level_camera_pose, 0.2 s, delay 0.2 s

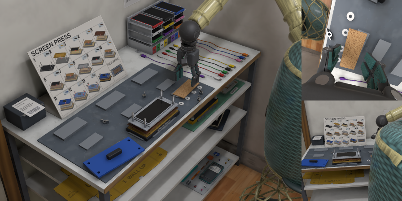R 155 1040 1575, 0 100 0, -83 0 56, 68. Base. Camera 1107, 0 59 81, 100 0 0
R539760644500600500417500556068 B500500500

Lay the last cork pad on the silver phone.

R538766644500600500417500555068
